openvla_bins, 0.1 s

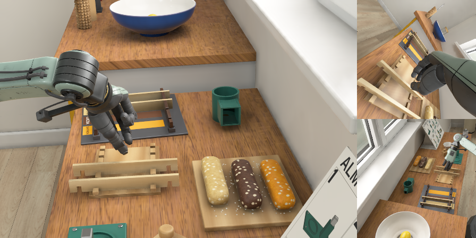R -123 52 1170, 36 80 48, -6 -49 87, 12, tips 19 40 148, 31 71 150, 8 72 150, -14 48 80. Camera 1433, -4 -90 -44

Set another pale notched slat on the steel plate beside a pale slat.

128 131 129 128 128 128 27 128 128 128 128 128 128 128 128 128 128 128 128
